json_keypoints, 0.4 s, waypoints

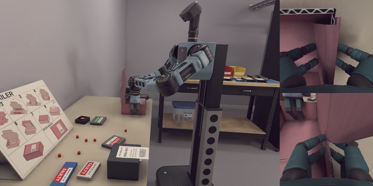R 484 -177 51, 32 87 -36, 95 -31 9, 0, tips 18 -7 129, 19 6 128, -19 5 129, -19 -7 128. L 419 55 10, -1 -8 -100, 12 99 -8, 41, tips 19 29 115, 19 -28 116, -19 -25 113, -19 25 113. Base. Camera 497 1248 464, -9 -96 -25, -100 8 3
{"right": {"points": [445.8, -282.2, 94.4, 474.9, -174.1, 50.0, 493.9, -180.3, 51.8], "thumb": [18.3, -7.1, 128.8], "index": [18.6, 6.0, 128.1], "middle": [-18.6, 5.3, 128.8], "ring": [-18.6, -7.5, 128.1]}, "left": {"points": [420.2, 64.8, 129.3, 422.5, 84.7, 7.1, 415.0, 24.8, 12.3], "thumb": [18.6, 28.7, 115.0], "index": [18.6, -28.2, 116.0], "middle": [-18.6, -25.4, 112.6], "ring": [-18.6, 24.9, 113.3]}, "base": [0.0, 0.0, 0.000]}

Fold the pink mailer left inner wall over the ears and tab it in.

{"right": {"points": [445.9, -281.7, 93.6, 474.9, -174.1, 48.0, 493.9, -180.3, 49.8], "thumb": [18.1, 4.2, 123.7], "index": [19.6, -22.2, 107.5], "middle": [-17.6, -20.7, 109.8], "ring": [-17.6, 23.2, 105.3]}, "left": {"points": [420.8, 57.7, 123.6, 424.2, 86.0, 4.7, 418.6, 39.0, 2.7], "thumb": [18.6, 22.3, 110.4], "index": [18.6, -19.6, 110.5], "middle": [-18.6, -18.7, 108.3], "ring": [-18.6, 18.9, 108.6]}, "base": [0.3, -0.6, 0.000]}
